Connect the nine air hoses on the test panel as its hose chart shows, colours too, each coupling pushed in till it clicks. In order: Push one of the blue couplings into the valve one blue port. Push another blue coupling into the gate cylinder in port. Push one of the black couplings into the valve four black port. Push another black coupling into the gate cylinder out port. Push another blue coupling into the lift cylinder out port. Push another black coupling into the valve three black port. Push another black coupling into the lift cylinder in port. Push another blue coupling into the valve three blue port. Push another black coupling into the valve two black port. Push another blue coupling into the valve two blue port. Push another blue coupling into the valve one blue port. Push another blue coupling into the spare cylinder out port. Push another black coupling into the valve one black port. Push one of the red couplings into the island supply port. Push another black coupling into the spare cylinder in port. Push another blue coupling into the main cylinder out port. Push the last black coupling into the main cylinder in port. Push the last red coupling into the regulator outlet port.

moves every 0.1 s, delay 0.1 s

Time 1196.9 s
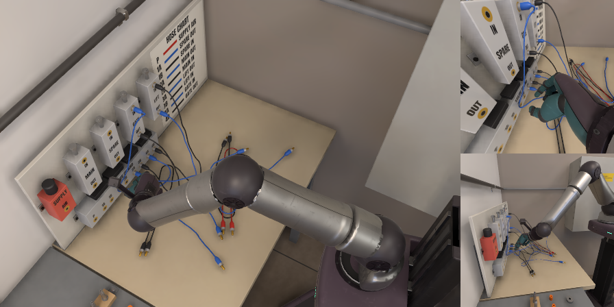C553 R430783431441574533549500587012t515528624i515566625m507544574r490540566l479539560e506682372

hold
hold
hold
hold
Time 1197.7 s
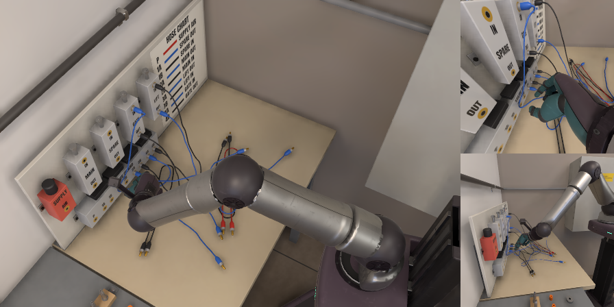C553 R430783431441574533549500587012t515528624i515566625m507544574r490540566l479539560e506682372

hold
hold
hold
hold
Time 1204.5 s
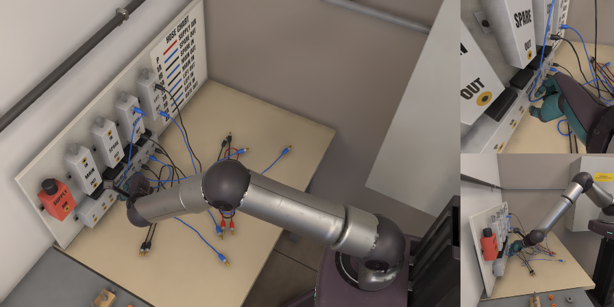C553 R421795436439577521533500594012t515528624i515566625m507544574r490540566l479539560e501693377

hold
Rt500505500i500495500
hold
Rt500505500i500495500
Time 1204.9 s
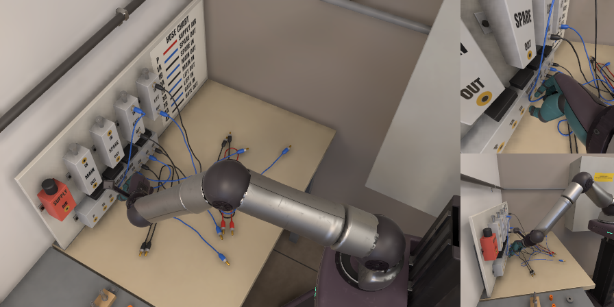C553 R421795436439577521533500594011t515529625i515565625m507544574r490540566l479539560e501693377

Rt500505500i500495500
Rt500505500i501495500
Rt500505500i501494500
Rt500505500i501494500
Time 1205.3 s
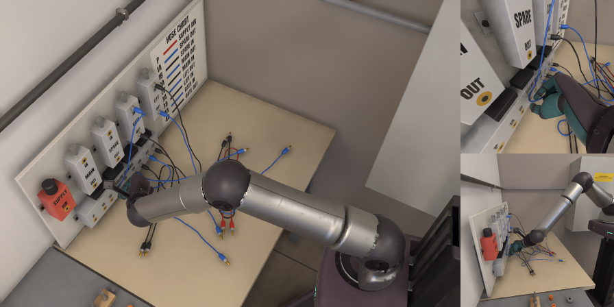C553 R421795436439577521533500594001t515535625i516558626m507544574r490540566l479539560e501693377

Rt500505500i501495500
Rt500505500i501494499
Rt500507499i501494498
Rt500507499i501493498
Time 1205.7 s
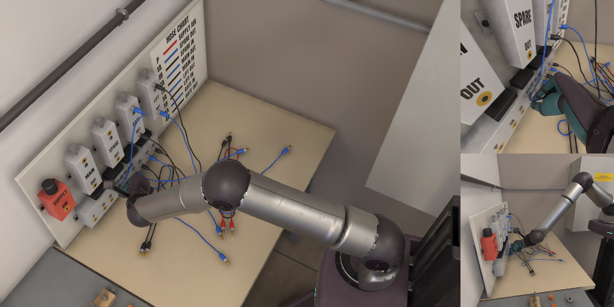C553 R421795436439577521533500594000t515539625i517554626m507544574r490540566l479539560e501693377

Rt500505499i500497499
Rt501507498i501492498m500500499r500500499l500500499
Rt501512496i502487496m500500497r500500497l500500497
Rt501514495i502485495
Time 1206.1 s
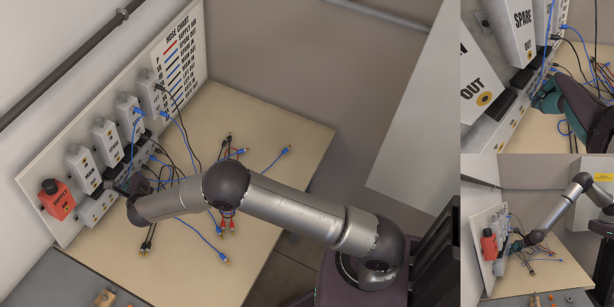C553 R421795436439577521533500594000t515541625i516554626m507544574r490540566l479539559e501693377

Rm500500497r500500497l501501497
Rm500500497r500500497l501501498
Rm500500497l501501498
Rm500500497r500500497l500500498
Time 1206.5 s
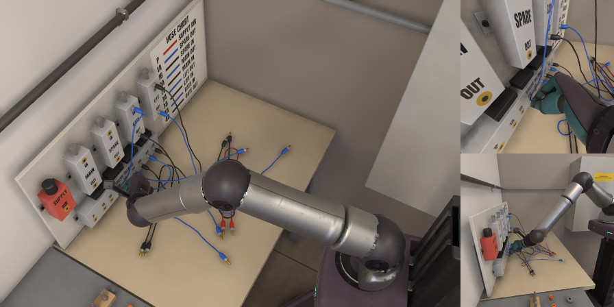C553 R421795436439577521533500594000t515541625i516552626m507544570r490540562l479540556e501693376

Rm500500497l500500498
Rm500500497r500501497l500500498
Rm500500497r500501497l500501498
Rm500500497l500501498
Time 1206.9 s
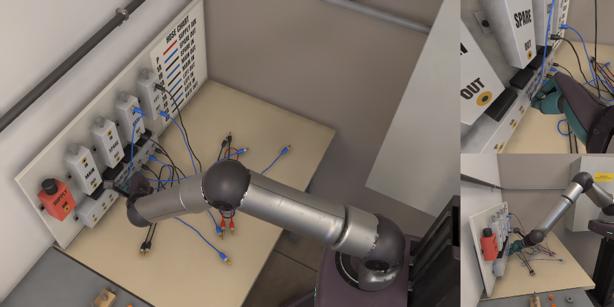C553 R421795436439577521533500594000t515541625i516552626m507544566r490540559l479540553e501693377

Rm500501498r500501498
Rl500501499
Rm500501499r500501499
Rr499501499
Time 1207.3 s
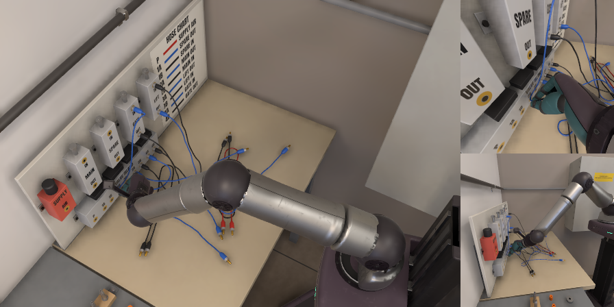C553 R421795436439577521533500594000t515541625i516552626m507545563r490542557l478542551e501693377

hold
hold
Rr500501500
hold
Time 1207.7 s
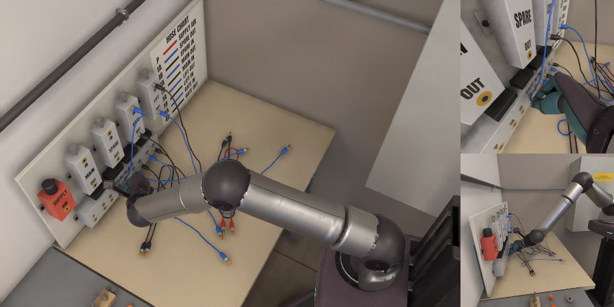C553 R421795436439577521533500594000t515541625i516552626m507545563r489542556l478542551e501693377

hold
hold
hold
hold
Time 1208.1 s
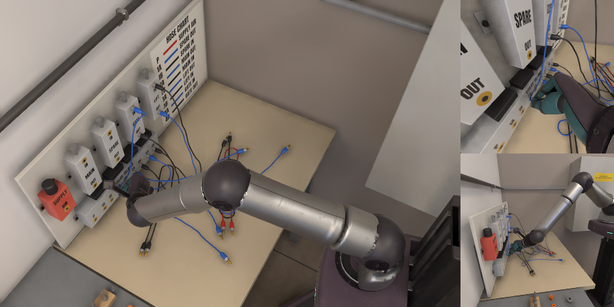C553 R421795436439577521533500594000t515541625i516552626m507545563r490543556l478542551e501693377

hold
hold
hold
hold
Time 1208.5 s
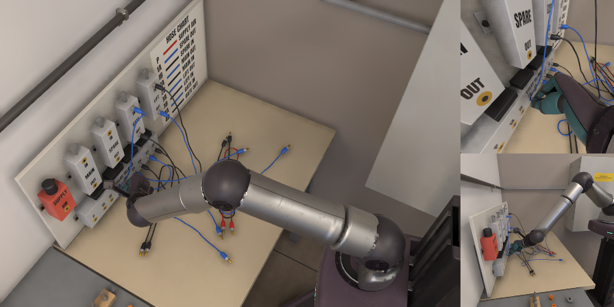C553 R421795436439577521533500594000t515541625i516552626m507545563r490543556l478542551e501693377

hold
hold
hold
hold
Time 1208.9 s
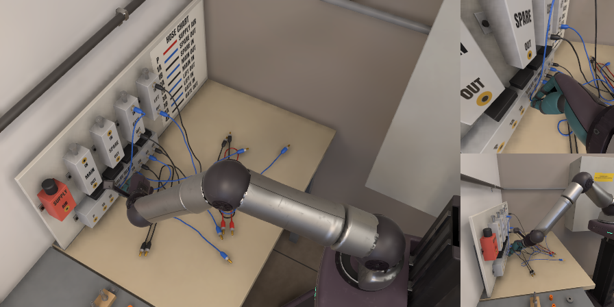C553 R421795436439577521533500594000t515541625i516552626m507545563r490543556l478542551e501693377

hold
hold
hold
hold
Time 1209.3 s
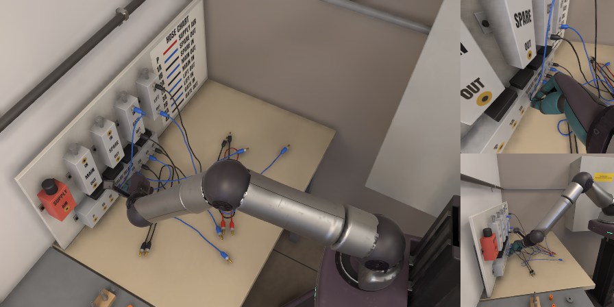C553 R421795436439577521533500594000t515541625i516552626m507545563r490543556l478542551e501693377

hold
hold
hold
hold
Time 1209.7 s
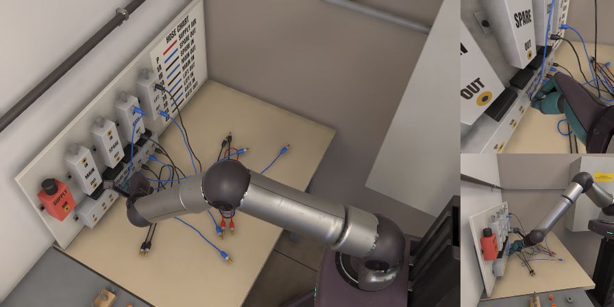C553 R421795436439577521533500594000t515541625i516552626m507545563r490543556l478542551e501693377

hold
hold
hold
R506498498
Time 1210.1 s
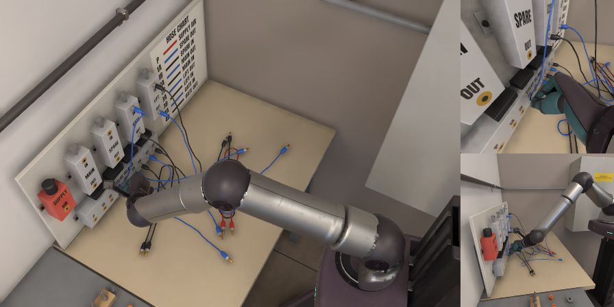C553 R421795436439577521533500594000t515541625i516552626m507545563r490543556l478542551e501693377

R512497496500499501500
R523494493501497502500
R532492491501496503500
R539491490501495503500
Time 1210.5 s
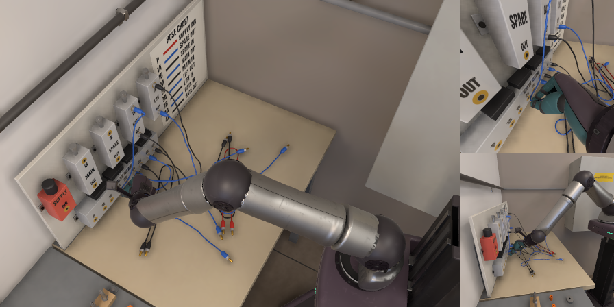C553 R423795435439576521532500595000t515541625i516552626m507545563r490543556l478542551e502691375

R542491490501494503500
R544492493501494503500
R543492495500493502500
R532494497500495502500
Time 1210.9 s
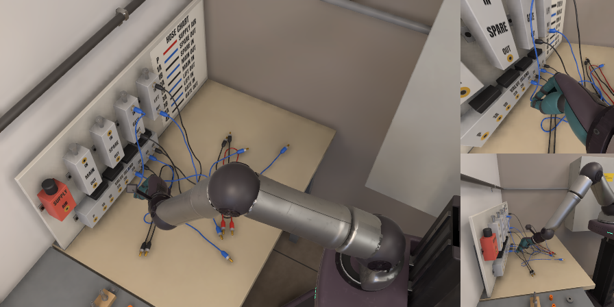C553 R435792432435574518526499597000t515541625i516552626m507545563r490543556l478542551e505683368

R520496499
hold
hold
hold
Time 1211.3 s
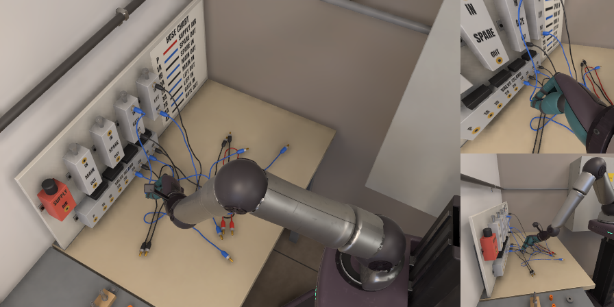C553 R442790431433573515522500598000t515541625i516552626m507545563r490543556l478542551e507679367

hold
hold
hold
hold
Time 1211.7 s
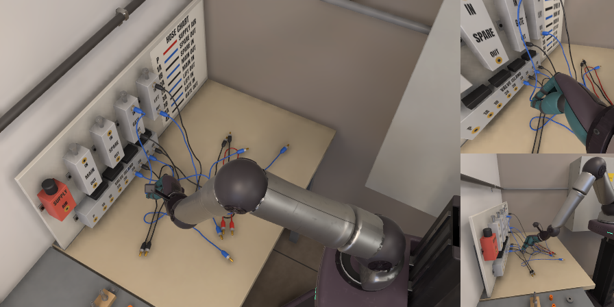C553 R443790431433573515522500598000t515541625i516552626m507545563r490543556l478542551e507679367

hold
hold
hold
hold
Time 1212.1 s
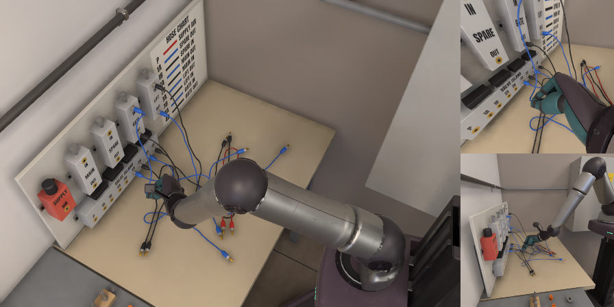C553 R442790431433573515522500598000t515541625i516552626m507545563r490543556l478542551e507679367

hold
R515497501500497501500
R528495501500494501500
R539494503500492502500
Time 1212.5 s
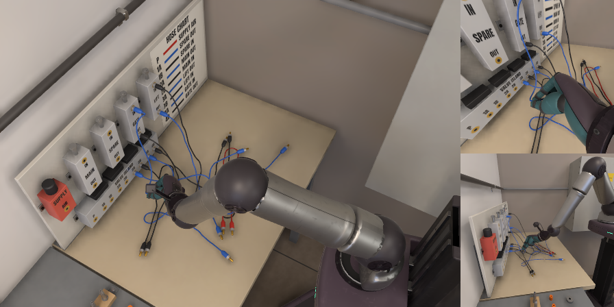C553 R444790431433572515521500598000t515541625i516552626m507545563r490543556l478542551e507679368

R543493504500491502500
R543494507500490502500
R543493510500489501500
R542494514499489501500
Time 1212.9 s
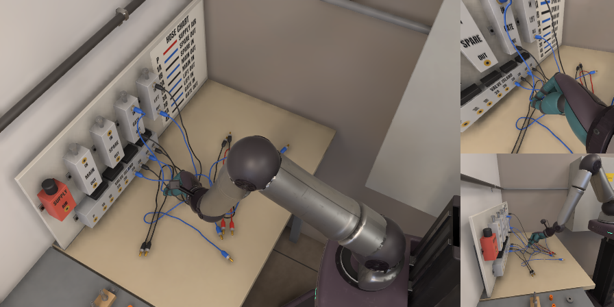C553 R456788433430571509512499599000t515541625i516552626m507545563r490543556l478542551e513673376

R541494517499489501500
R539495522499489501500
R536496525500489501500
R531497528500491501500
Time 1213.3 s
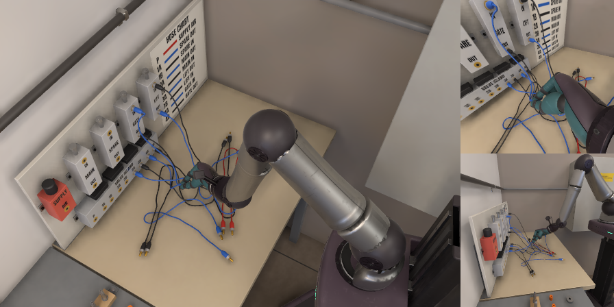C553 R468787438430571500500500600000t516541625i516552626m507545563r490543556l478542551e520669388

R526498528500492500500
R520499524500494500500
R515499519500495500500
hold
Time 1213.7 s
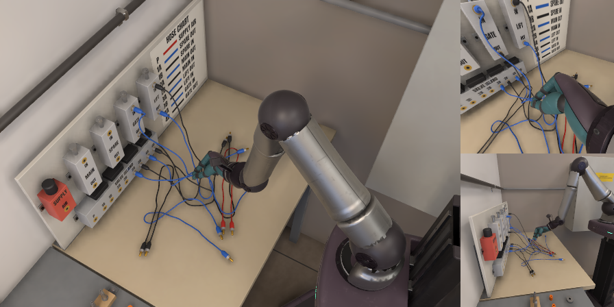C553 R476786446430571494492500600000t516541625i516552626m507545563r490543556l478542551e528668400

R506499506
hold
hold
hold
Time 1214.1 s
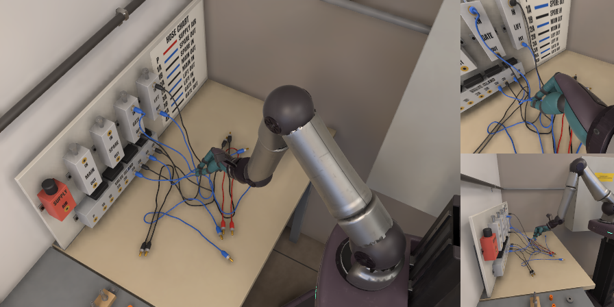C553 R478786448430571493490500599000t516541625i516552626m507545563r490543556l478542551e530668403

hold
hold
hold
R500500499
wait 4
Rt501512495i502489496m500500501l500499501
Rt500502498i500499499m500499505r500500503l501498502
Rt500491499i499510500m500501507r500496506l501499505
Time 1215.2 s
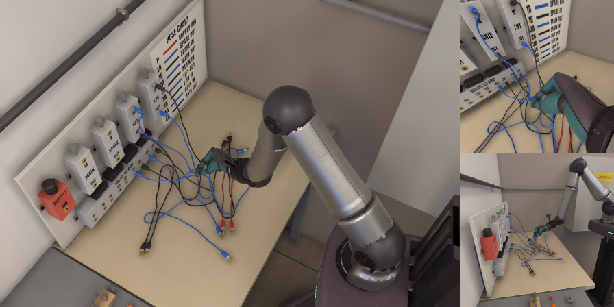C553 R477786448430571493490500599000t516541625i516552626m507545563r490543556l478542551e530668403

Rt500487500i499514500m500499509r500496507l501498505
Rt500487500i498514500m500498505r500498506
Rt500491500i499510499m500499504r500501503l500500502
Rt500498500i500503500r500500502l500500502
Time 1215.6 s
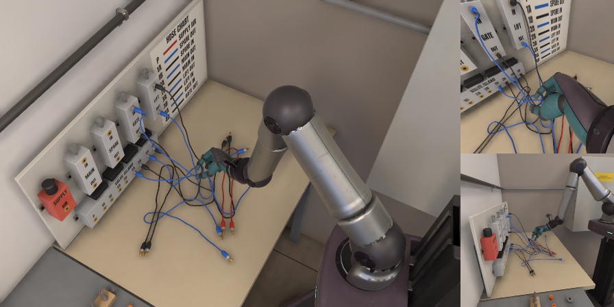C553 R477786448430571493490500599010t515529625i515564626m507544572r490539563l479539556e530668403

Ri500499500r500500502
Rl500500502
Rt500501500
Rl501500501
hold
R502496499
R503490499500501499500
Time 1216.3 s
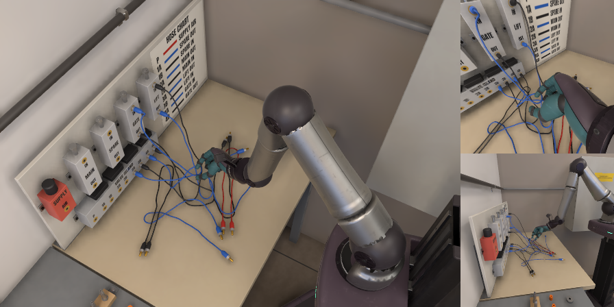C553 R477786448430571493490500599012t515528625i515566625m507544574r490540566l479539559e530668403

R508480498500502498500
R513469497500504498500
R520461495500505497500
R524458493500506497500
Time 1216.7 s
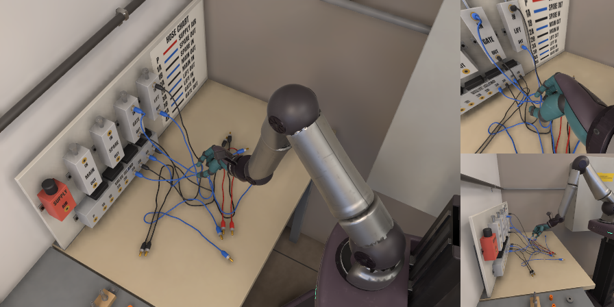C553 R479782448431572494492500600012t515528625i515566625m507544574r490540566l479539560e533664400

R527460491500505497500
R528464490500504498500
R526471491
R522478492500501499500
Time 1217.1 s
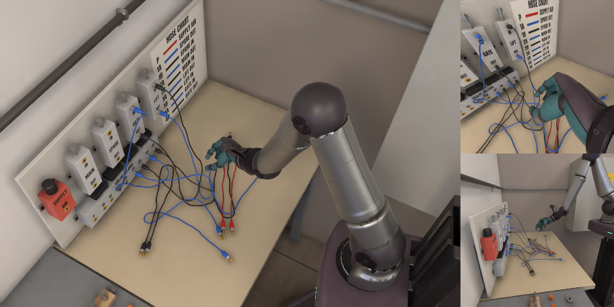C553 R486770446432574498497500600012t515528625i515566625m507544574r490540566l479539560e543653390

R515485495
R509491497
hold
hold
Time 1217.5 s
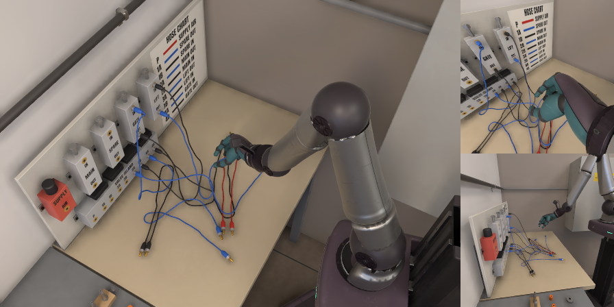C553 R492764444433574499498500600012t515528625i515566625m507544574r490540566l479539560e549648386

hold
hold
hold
hold
